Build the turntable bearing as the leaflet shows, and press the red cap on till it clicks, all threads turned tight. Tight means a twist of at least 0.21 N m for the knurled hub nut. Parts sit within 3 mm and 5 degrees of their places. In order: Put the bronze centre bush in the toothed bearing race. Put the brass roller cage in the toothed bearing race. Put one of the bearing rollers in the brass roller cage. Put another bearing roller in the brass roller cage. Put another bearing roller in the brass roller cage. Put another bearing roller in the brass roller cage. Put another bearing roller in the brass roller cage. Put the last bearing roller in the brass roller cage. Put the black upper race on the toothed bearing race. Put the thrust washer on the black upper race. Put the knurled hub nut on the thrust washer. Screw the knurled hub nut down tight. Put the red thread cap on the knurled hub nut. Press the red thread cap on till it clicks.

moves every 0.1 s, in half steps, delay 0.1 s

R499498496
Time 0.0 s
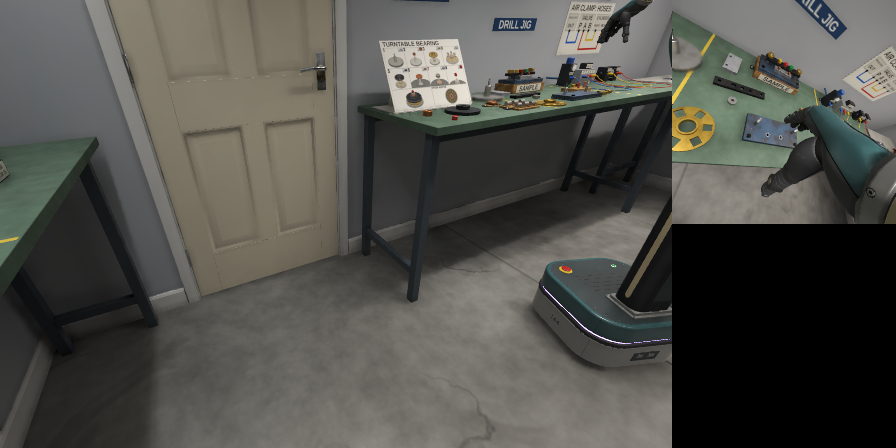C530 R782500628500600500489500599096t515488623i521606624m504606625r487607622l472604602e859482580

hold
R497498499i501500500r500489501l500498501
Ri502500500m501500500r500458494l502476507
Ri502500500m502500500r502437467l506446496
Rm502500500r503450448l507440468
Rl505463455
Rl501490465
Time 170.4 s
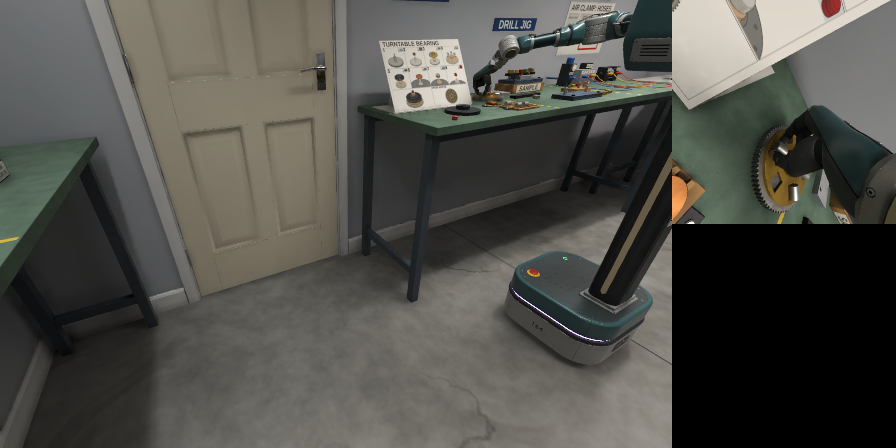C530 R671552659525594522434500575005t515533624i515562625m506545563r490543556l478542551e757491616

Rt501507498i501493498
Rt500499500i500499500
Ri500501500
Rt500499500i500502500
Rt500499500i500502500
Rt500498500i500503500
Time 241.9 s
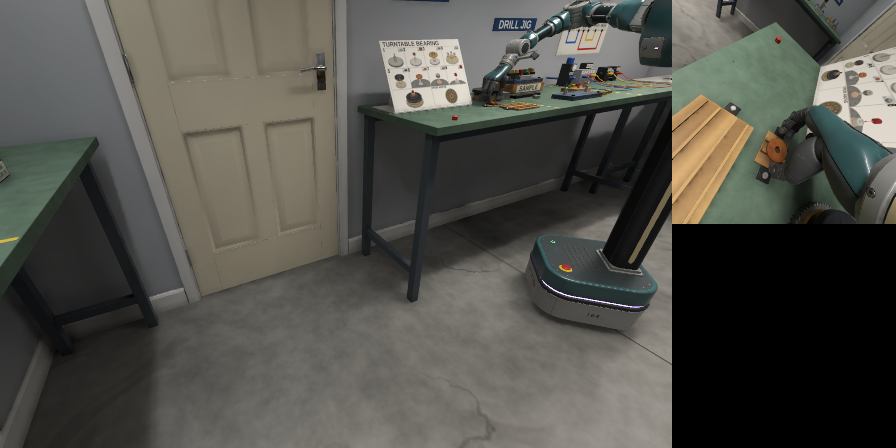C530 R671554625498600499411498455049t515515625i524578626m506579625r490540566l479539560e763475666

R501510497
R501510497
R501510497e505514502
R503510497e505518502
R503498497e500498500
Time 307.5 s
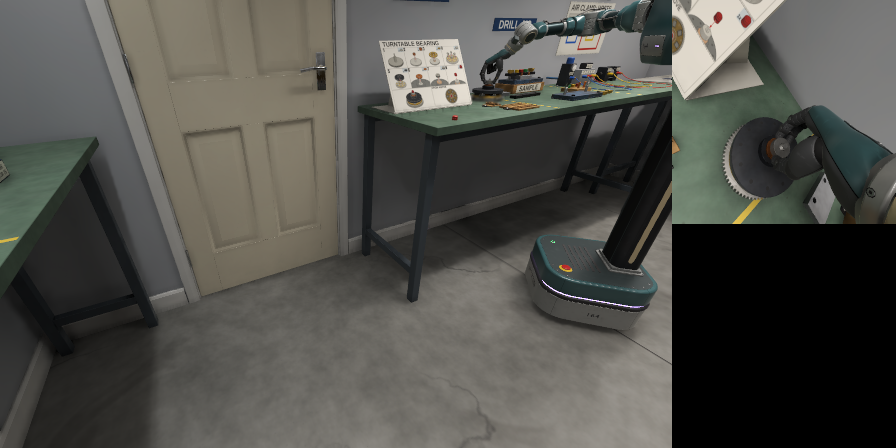C530 R682540667500600500421500562024t515527624i525566626m506566625r490542556l478542551e785483668

R501498497500560500500
R501496497500560500500
R501498497500560500500
R501498497502558499500
R501496497502558499500
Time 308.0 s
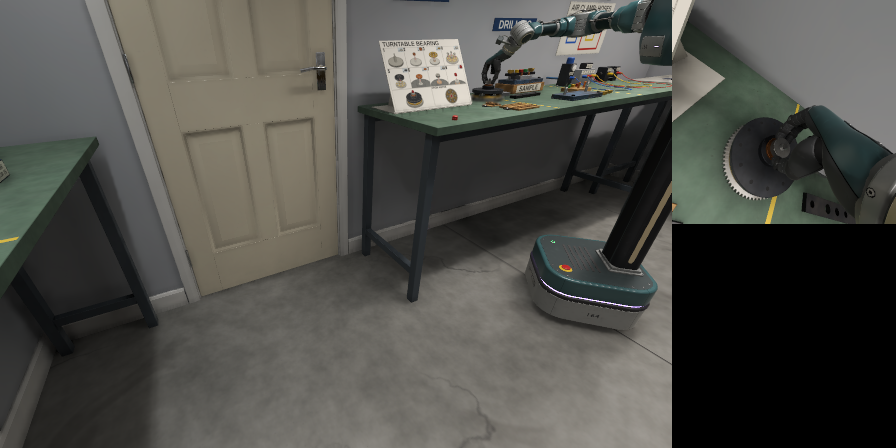C530 R682540667499600500463500593024t515526624i525565626m506566625r490542556l478542551e773484668

R501496497500560500500e446502493
R501496497500560500500
R503496497500544500500
R503496497500522500500t506520494i497490497r500501500
hold
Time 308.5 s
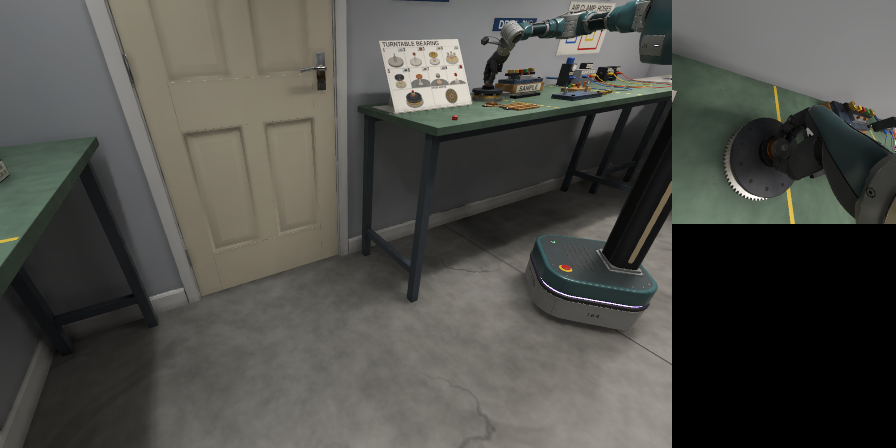C530 R681540667500600500507500600024t512527624i525565626m506566625r490542556l478542551e760485666

R503498497500500500500
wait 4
Rt507518495i498491497
Rt503508498i499496499m500496499
Rt500499500i500501500m500501500
hold
Rt500499500i500502500m500502500
Rt500498500i500502500m500502500
Rt500496500i500503500m500504500
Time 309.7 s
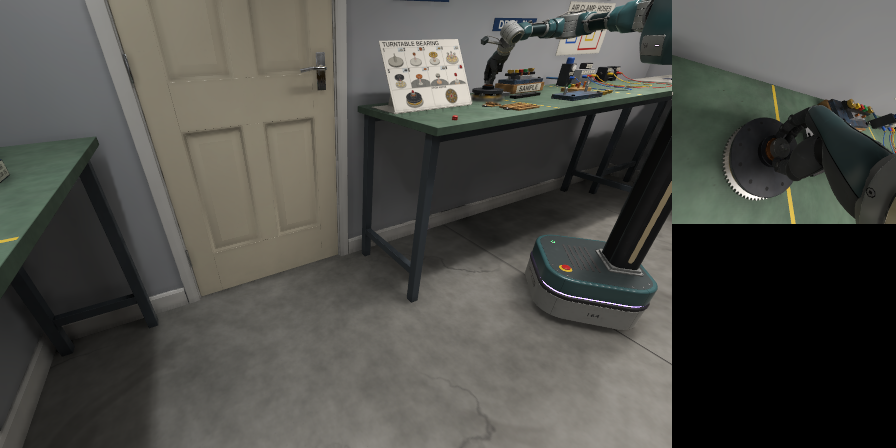C530 R682540667500600500508500600029t512524624i525568626m506568626r490543556l478542551e760485666

Rt501495500i499507500m500505500r500498504l501498503
Rt502497500i499505500r500499504l501497505
Rt502499500r500498507l501498506
Rr500500504
R501498497t501500500r500501503l500500504
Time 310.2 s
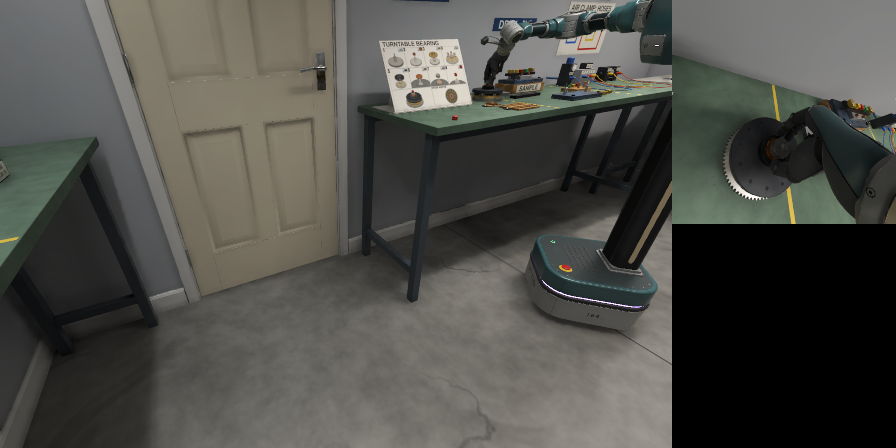C530 R682540667500600500508500600039t514520624i524574626m506574626r490541562l479539556e760485666

Rr500500502l500500502
Rl500500502
hold
Rr500499501
hold
R501498497500498500500r500499501
R501498497500468500500r500500501
R502496499500426500500
R506496500500396500500
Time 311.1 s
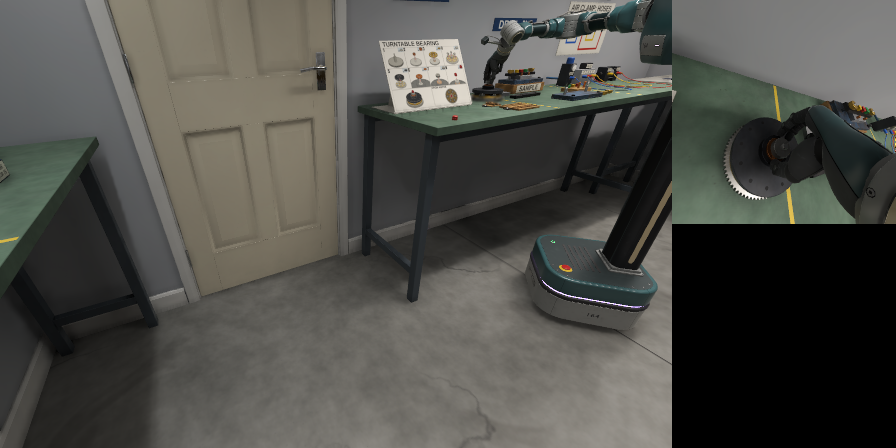C530 R681540667500600500500500600039t515520624i524574626m506574626r490540566l478539560e761485666

R506496498500388500500
R501498497503418501500
R499496496501460502500
R499498496
hold
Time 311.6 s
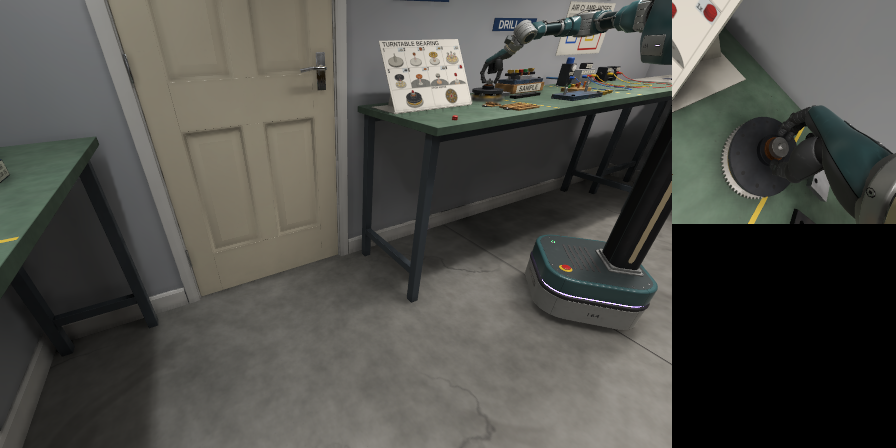C530 R682539667500600500434500575039t515520624i524574626m506574626r490540566l478539560e780484668

hold
Rt500501500i500497500m500498500
Rt500507500i500493500m500492500
Rt500511500m500494500
Rt500505500i500493499m500494499
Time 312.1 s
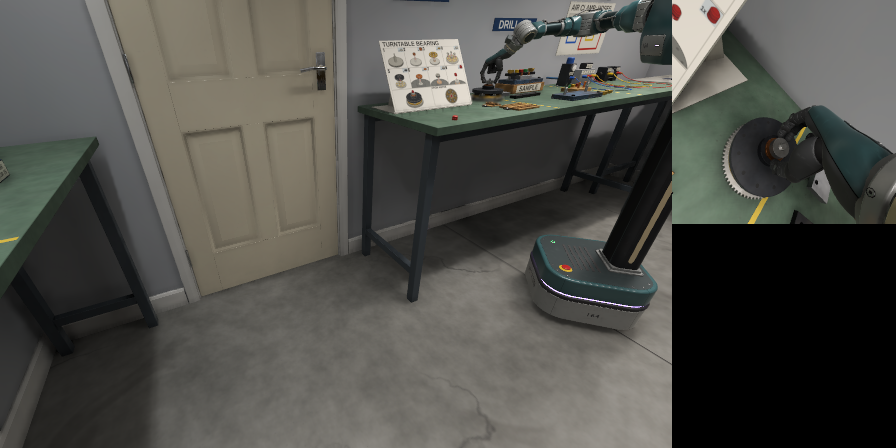C530 R682539667500600500434500575030t515524624i524569626m506569626r490540566l478539560e780484668

Ri500496499m500498499
Rt502514496i499490497m500492497r500500498l501500498
Rt503528490i498485495m499487494r500500497
Rt504534486i497482494m499484493r500500497l501500497
Ri497482494r500500497
Ri497481494m500484494r500500497l501500498
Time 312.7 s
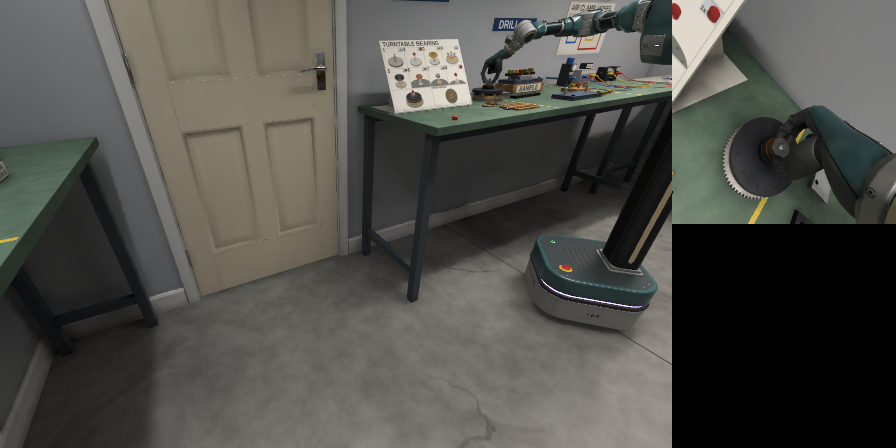C530 R682540667500600500434500575023t515528624i524566625m506566625r490540563l479539557e780484668

Rr500500497l500500498
Rt504533486r500500497l500500498
Rt504532487l500500498
Rt504530488i498482494m499486494r500501497l500501498
Ri498483494l500501498
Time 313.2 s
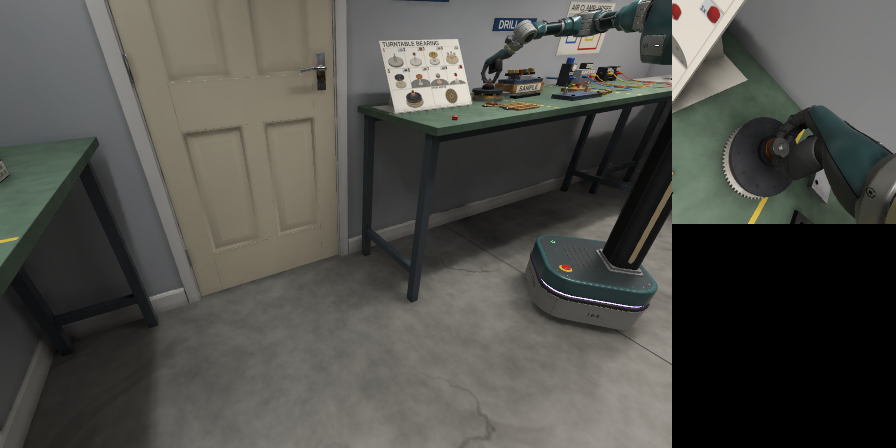C530 R682539667500600500434500575023t515528624i524566626m506565625r490540559l479540554e780484668

Rt504529489m500487495l500501498
R501498497500508500500r500501499
R501498497500520500500t503528490i497484495l500501499
R500498496502528499500
R501498497502528499500t504527490r499501499e472494500
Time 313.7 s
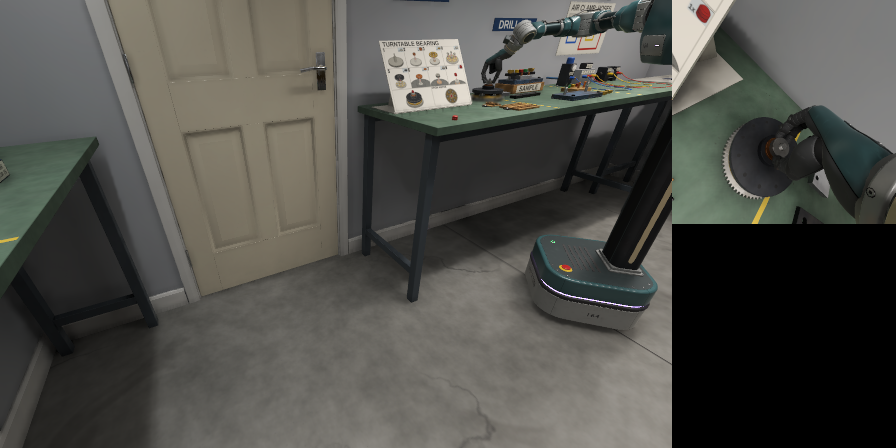C530 R682539667500600500441500581023t513528624i525566625m506565625r490541557l478541551e779484668

R501498497500520500500t506527490i497485495m499487495
R501498497500510500500t508526491r499502499
R502498499500504500500i497486496
Rt510526491m500488495
hold
R501498497500506500500t510525491
